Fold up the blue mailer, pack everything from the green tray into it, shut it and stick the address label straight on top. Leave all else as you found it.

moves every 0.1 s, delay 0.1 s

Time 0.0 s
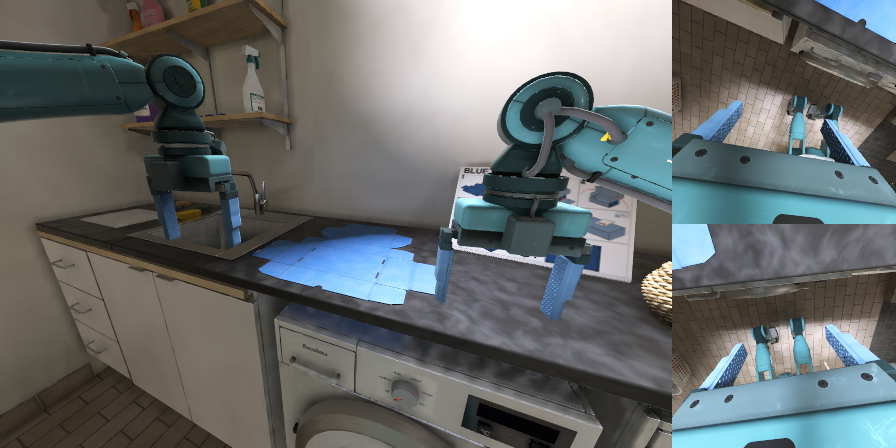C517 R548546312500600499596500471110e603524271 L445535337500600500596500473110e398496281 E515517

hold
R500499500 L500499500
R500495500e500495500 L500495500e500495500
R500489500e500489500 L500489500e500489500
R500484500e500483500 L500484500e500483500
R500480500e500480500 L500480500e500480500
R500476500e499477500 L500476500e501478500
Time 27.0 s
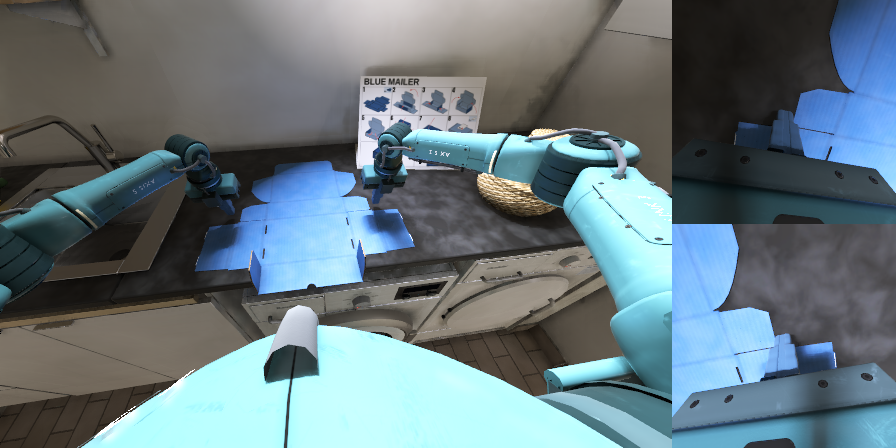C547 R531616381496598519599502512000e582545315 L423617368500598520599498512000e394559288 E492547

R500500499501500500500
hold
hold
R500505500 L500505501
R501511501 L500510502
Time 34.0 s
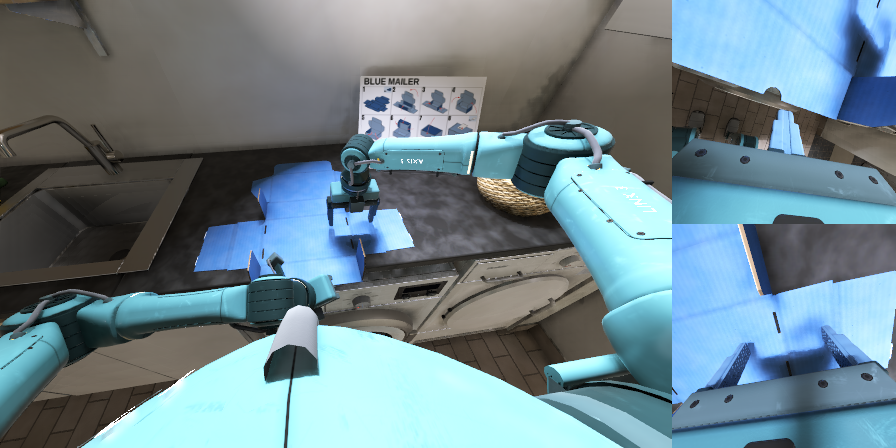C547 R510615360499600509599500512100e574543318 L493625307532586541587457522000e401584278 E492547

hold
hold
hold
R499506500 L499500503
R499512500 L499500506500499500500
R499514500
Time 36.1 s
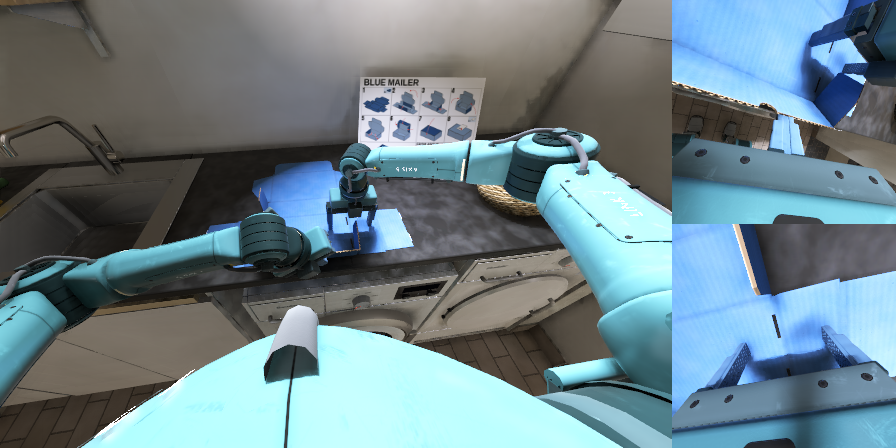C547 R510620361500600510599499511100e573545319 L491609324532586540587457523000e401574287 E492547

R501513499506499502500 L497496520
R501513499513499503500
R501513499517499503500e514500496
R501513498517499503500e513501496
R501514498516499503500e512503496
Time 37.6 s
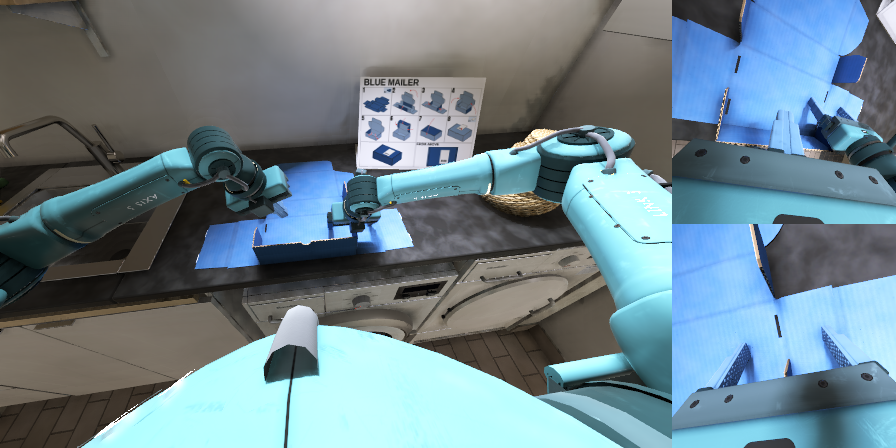C547 R510619361496588546599499511100e580543317 L467594347523591535594469517000e393559287 E492547

L471500548500504506500
L471500548500503507500
L471500548499503506500
L472503548498503505500
L475507547496503504500
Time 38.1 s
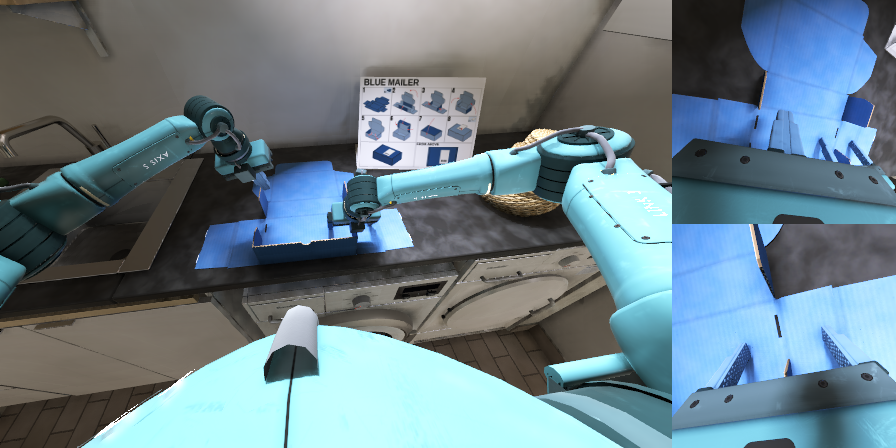C547 R510619361496588546599499511100e580543317 L452594372516593532597479511000e399553293 E492547

L483514539495502502500
L489519530494501501500
L493524524494500500500
L496534517496500500500
L498545509
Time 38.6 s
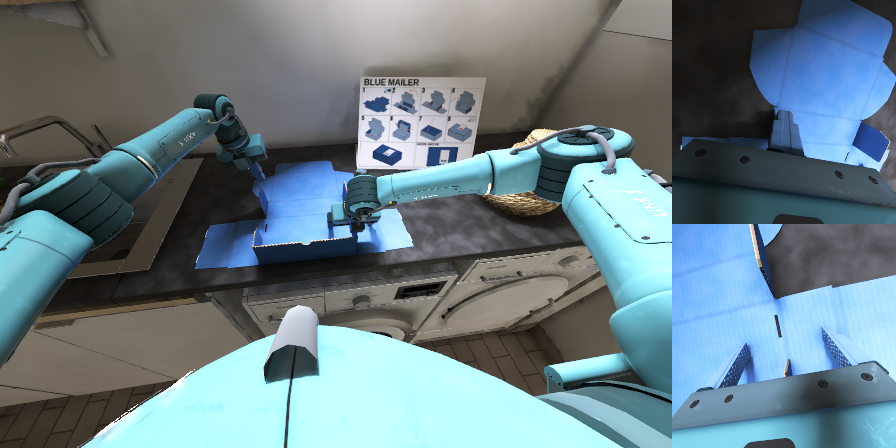C547 R510619361496588546599499511100e580543317 L445602388516596522598482510000e418550303 E492547

L499538504
L500518502
hold
hold
hold
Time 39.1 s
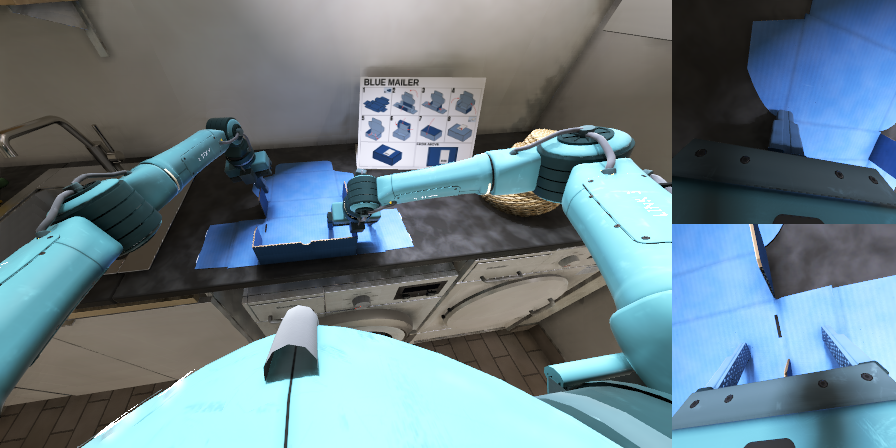C547 R510619361496588546599499511100e580543317 L445614389515596521598482510000e425554304 E492547

hold
L500502502
L500503503
hold
hold
R501517499 L502503497
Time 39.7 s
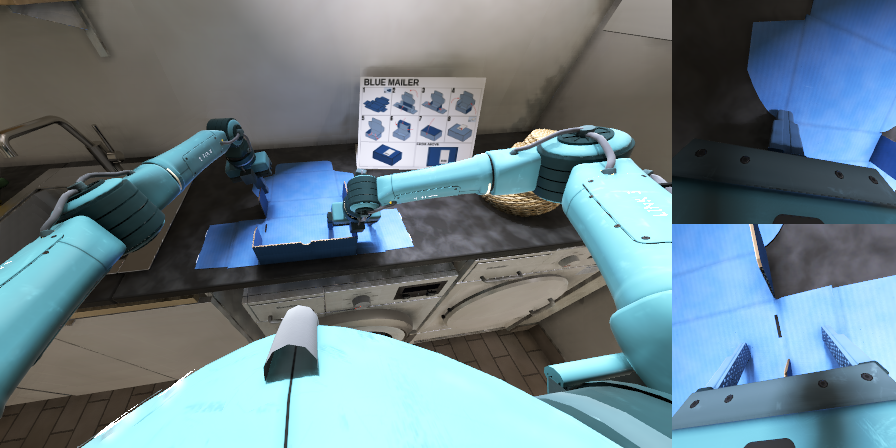C547 R510619361496588546599499511100e580543317 L444614390515597521598483510000e426554304 E492547

R501518499 L504504492499501500500
L502498489500501501500
L501489489501501502500
L501486486501500503500
L501485485500499504500e479499492
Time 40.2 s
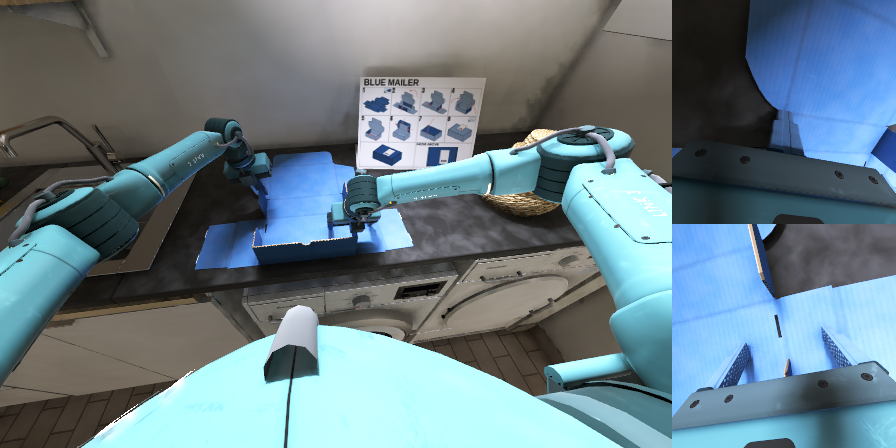C547 R510619361495588546599499512100e580543317 L445612385513596523598485509000e417555302 E492547

L501486483500499505500e482500493
R502519500 L501487484500500505500
L501493490
L501498497499500501500
hold
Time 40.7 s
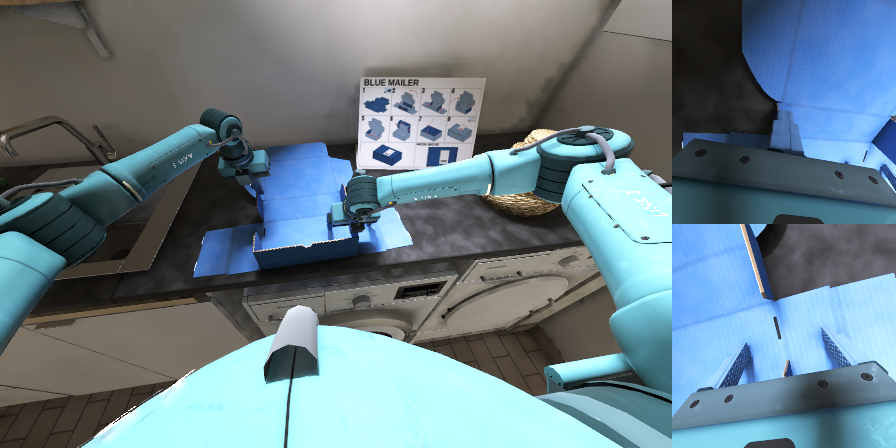C547 R509619361495588547599499513100e580544317 L445605378506597525599491509000e408555298 E492547

hold
L497504498498497498500
L494507495498494497500
L495505491499495499500
L499501489499498502500
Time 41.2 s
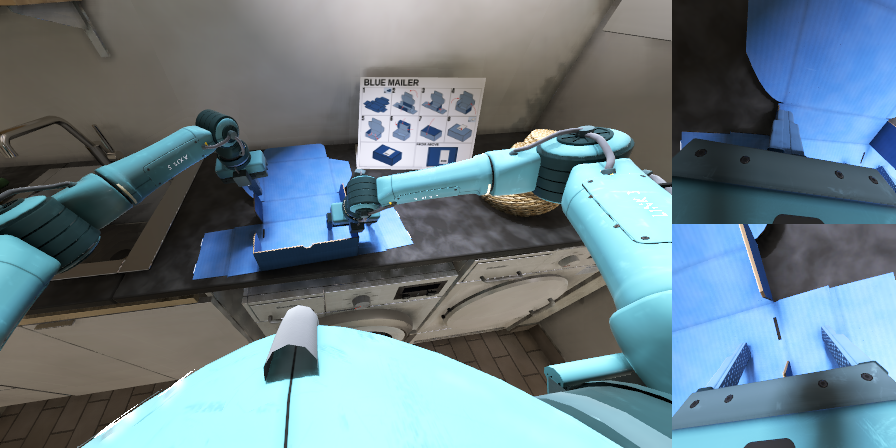C547 R509619361494588547599499513100e580544317 L444606377507596525598489514000e406555297 E492547

L502499492
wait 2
L501503500
hold
R504519501497503501500
R503519503496503501500 L501502499498499501500
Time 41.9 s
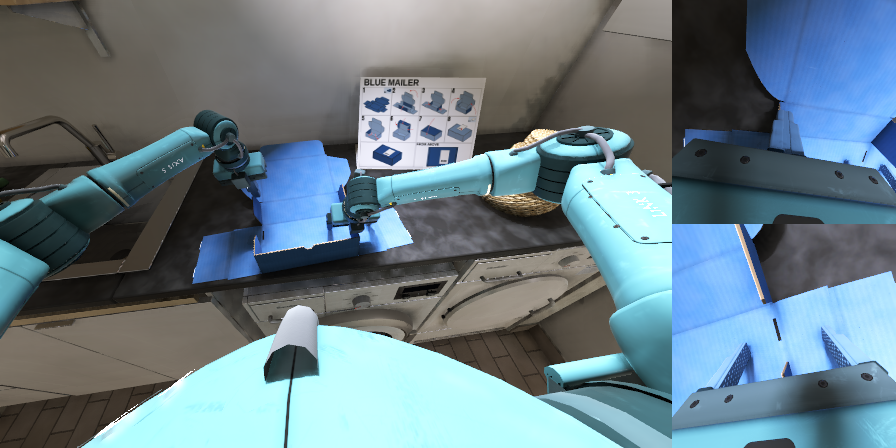C547 R509619361494588547599499514100e580544317 L444604374505596526598491515000e403555296 E492547

L500499495498497505500
L499496491498495508500
R503519502498502501500 L498495487499496507500
L499495484
L500496481
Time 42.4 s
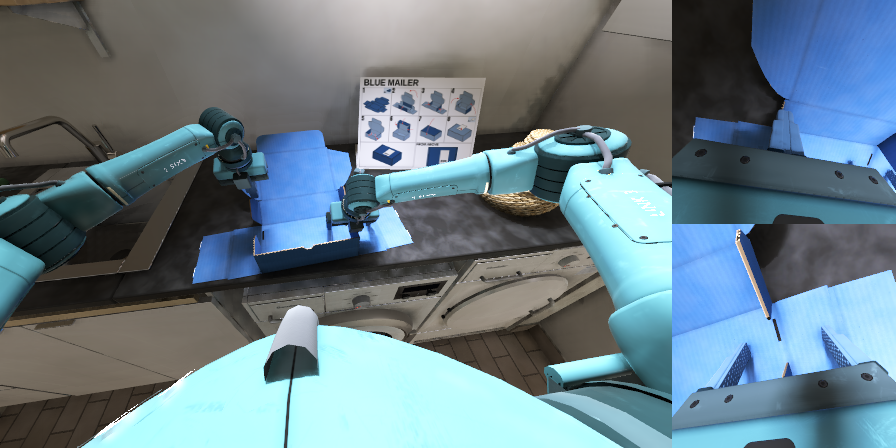C547 R509619361495589546599499512100e579544317 L443602371495596526598499520000e402553296 E492547

R503518502498502501500 L501498481499500500500
L501500488
hold
hold
hold
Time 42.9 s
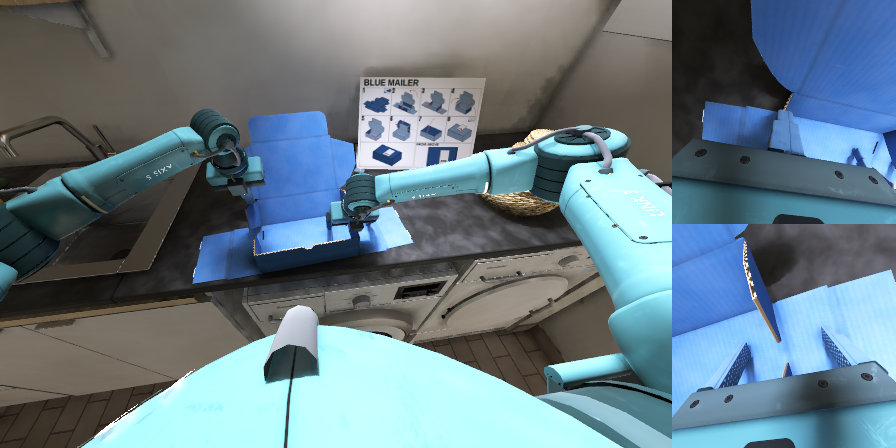C547 R509619361495589546599499512100e579544317 L443600363494596527598500520000e397553293 E492547

hold
hold
L504504494
L508505487500501500500
L510507483
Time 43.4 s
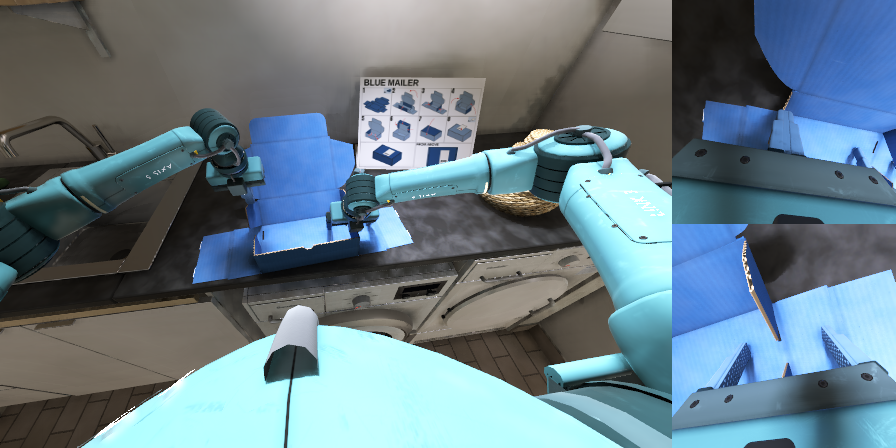C547 R509619361495589546599499512100e579544317 L444600362494596526598500520000e397553293 E492547

L509508483500500500500
L508510485
L507511487
L505509493
hold
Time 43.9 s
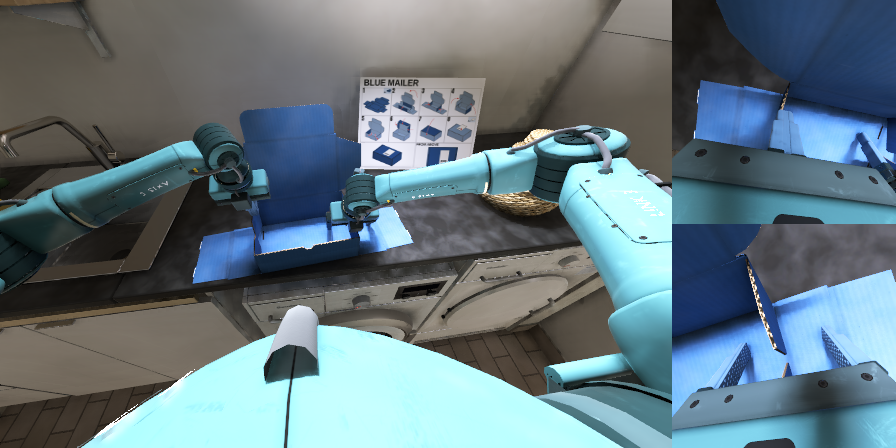C547 R509619361495589546599499512100e579544317 L448602353494596528598500520000e394555290 E492547

hold
L501506500
R503517502498501501485 L502507497
R500513499500496501500
R498508496501491501500
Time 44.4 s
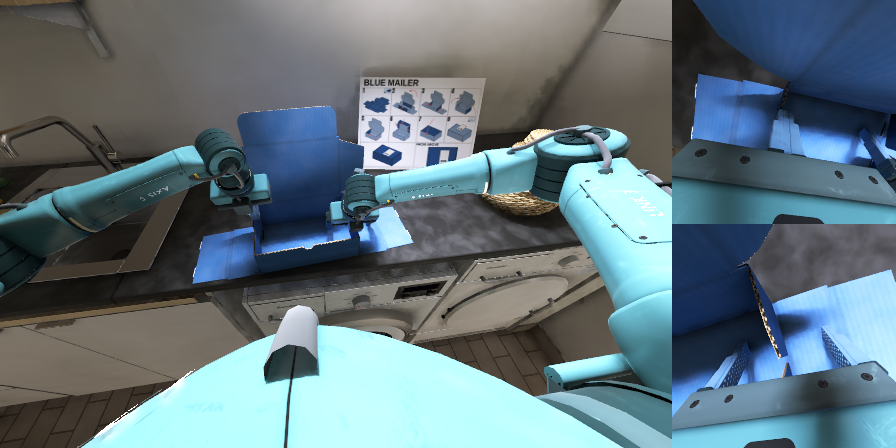C547 R509619361495589546599499512099e579544317 L449603351494596528598500520000e393556290 E492547

R495507494501492502500
hold
R500507498500499501460 L499505501500500500500
R501507499501500500460
R500507499501500500460
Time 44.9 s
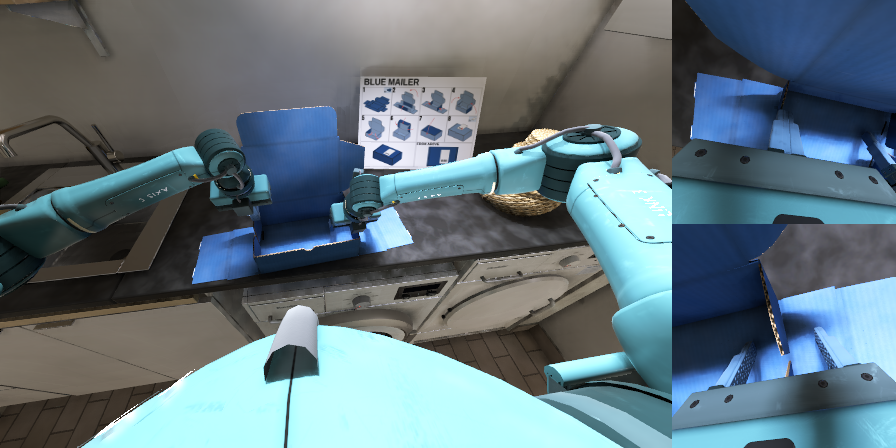C547 R508619360490589545598500521077e581543316 L449603350494596528598500520000e393556289 E492547

R500507498501500500460
R500507498501500500460
R501507499501500501460
R501507499501501501460
hold
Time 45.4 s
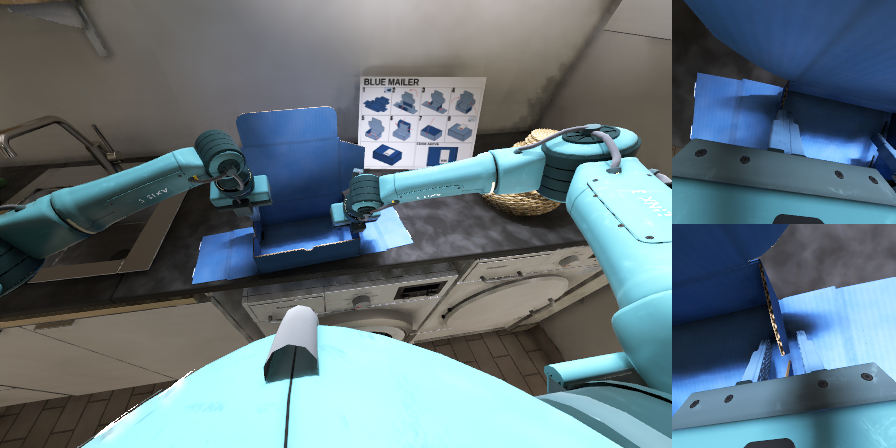C547 R508619360490589545598500521031e581543316 L449603350494596528598500520000e393556289 E492547

hold
hold
hold
R500507499501499500500
hold
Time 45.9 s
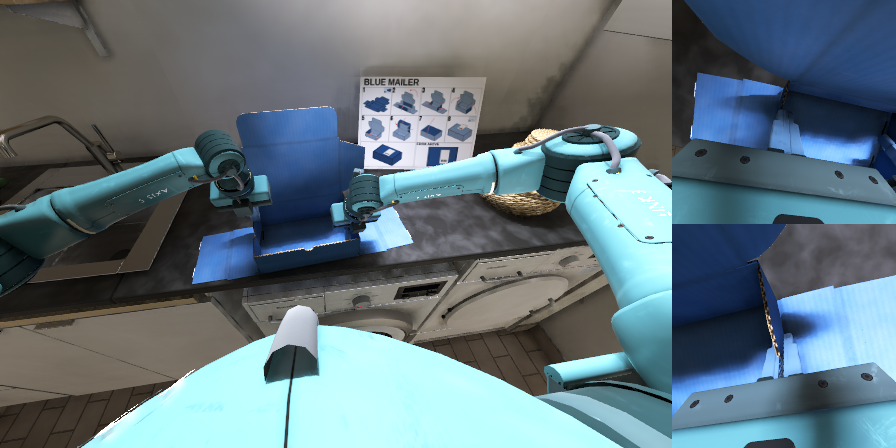C547 R508619360491589545598500520003e581543316 L449603350494596528598500520000e393556289 E492547

R500508499
L498498503
L496486504
L486481497
L471488483
L458498472499500500500
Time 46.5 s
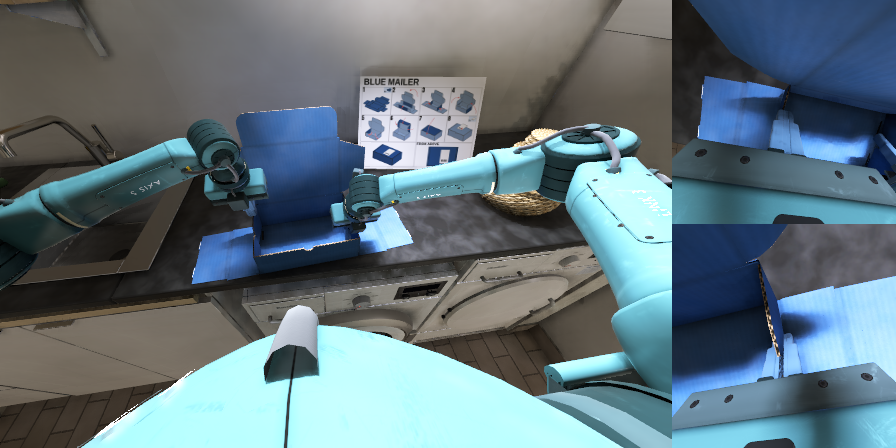C547 R508619360491589545598500520002e581543316 L446598350494596528598500520000e391553288 E492547

L454502469498500499500
L454506472495501499500
L454513477490502498500
L455521483486504498500
L458526489483505497500
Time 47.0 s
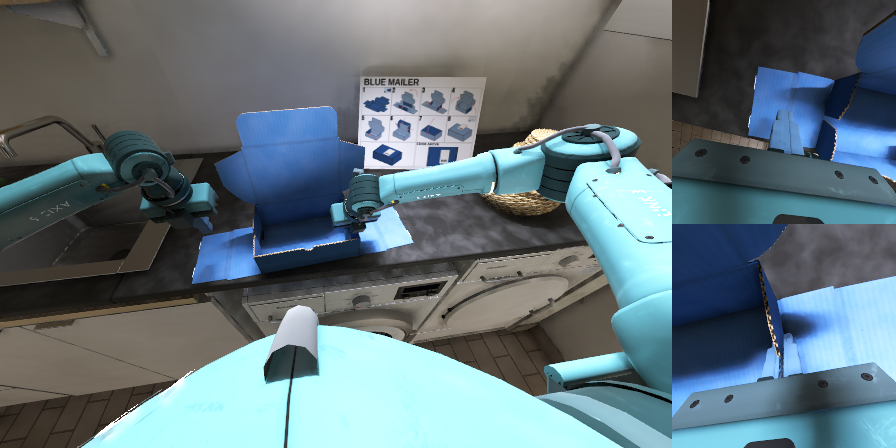C547 R508619360491589545598500520002e581543316 L423600336496598521598500518000e375552269 E492547

L465533493484504497500
L475542496488503498500
L485538498493502499500
L494519499497501500500
hold
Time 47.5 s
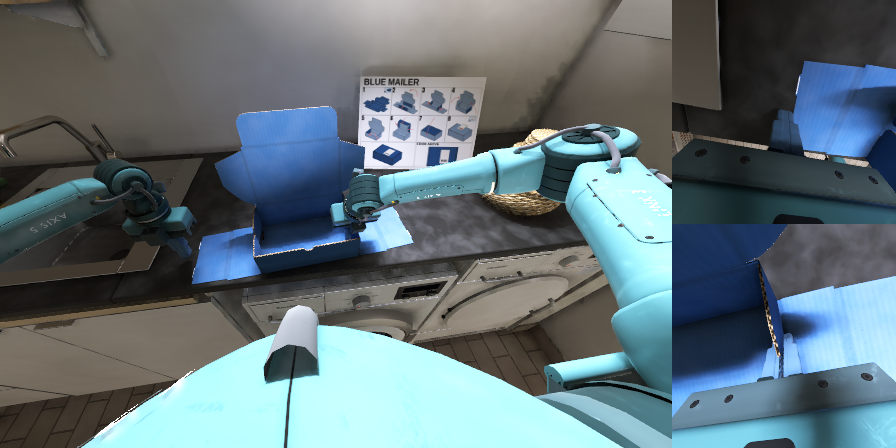C547 R508619360491589545598499520002e581543316 L407617332501600497599499512000e374555266 E492547

L500500501
hold
L500505502
L500513502500501500500
L501515502
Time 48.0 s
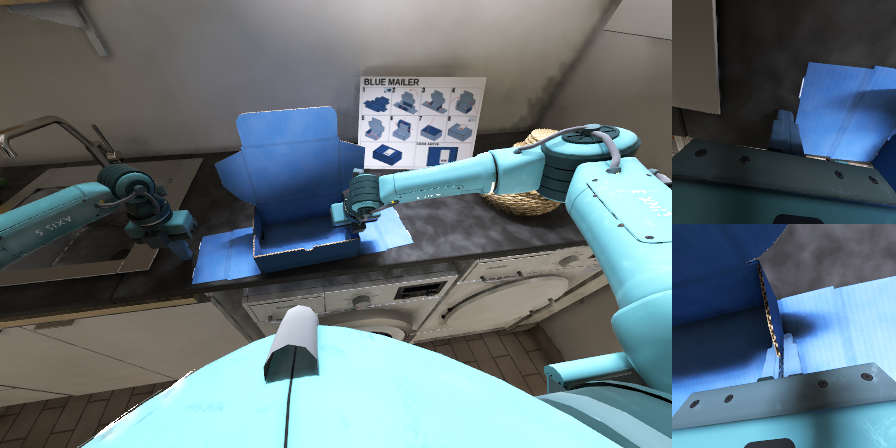C547 R508619360491589545598500520002e581543316 L406619332501600497599499512000e374556266 E492547

L502509502
L505504502
L509504503
L511504504
L509504503
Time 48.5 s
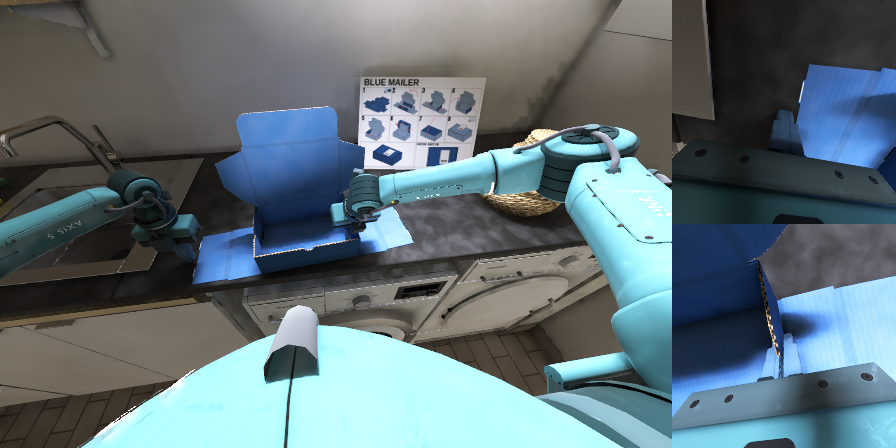C547 R508619360491589545598499520002e581543316 L407622332500600497599500511000e375557267 E492547

L505503501
L504502501
L504501501
L504499501501501499500
L504497501506501500500
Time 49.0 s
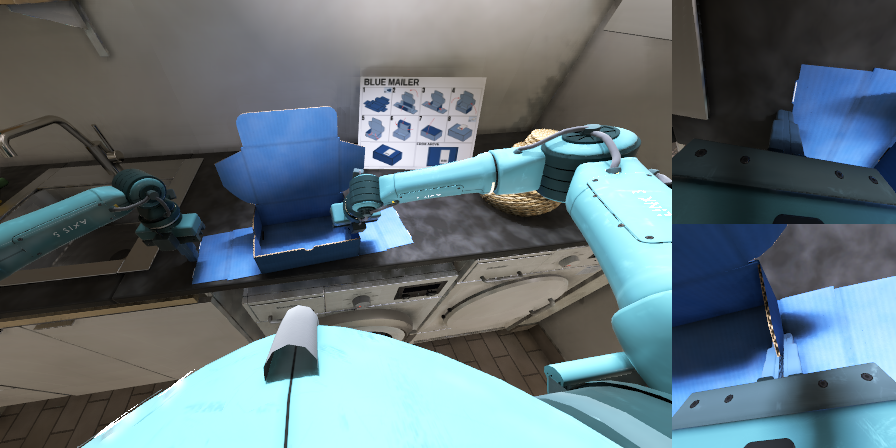C547 R508619360491589545598499520002e581543316 L409622333500600497599501511000e376557268 E492547

L505494501512500502500
L506493501517500503500
L506493501519499502500
L507493501517496500500
L508493501514491496500
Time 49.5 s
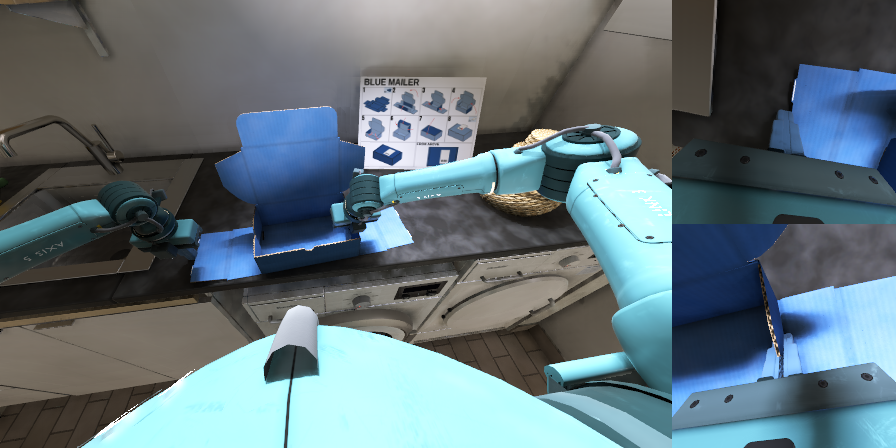C547 R508619360491589545598499521002e581543316 L409619333495597522599503513000e371556260 E492547

L508494501511489491500
L508495501508489487500
L509495501505492483500
L510496502504494481500
L511497502503496480500
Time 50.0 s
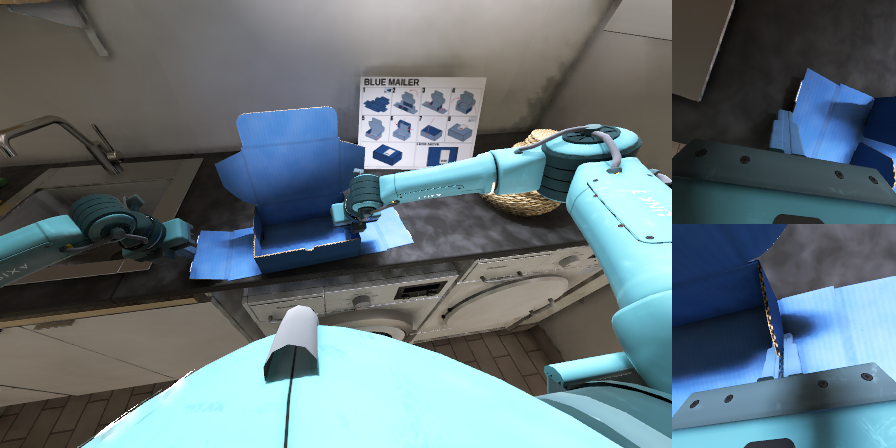C547 R509619360491589545598499521002e581543316 L411616333504593535594485529000e368555251 E492547

L513497502503497480500
L515498503503499480500
L517498503503500480500
L519499504503501482500
L521501505502502487500
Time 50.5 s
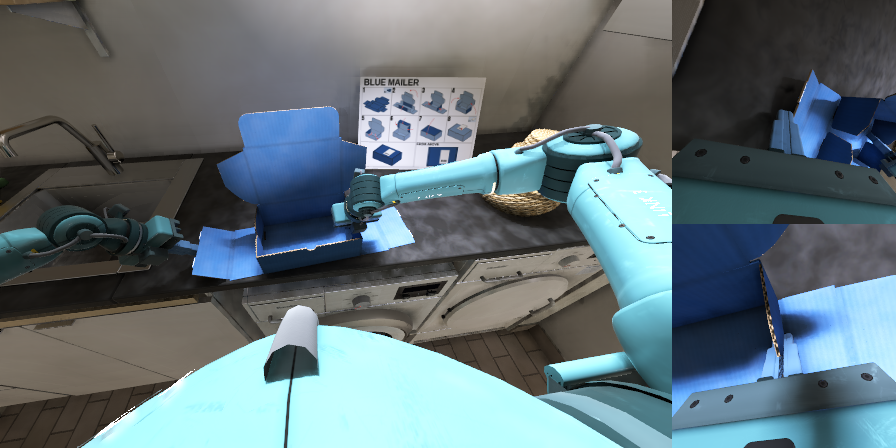C547 R509619360492589545598499520003e581543316 L415614333535584541581451533000e365553244 E492547

L516501505501501493500
hold
hold
L502501501500500499500
hold
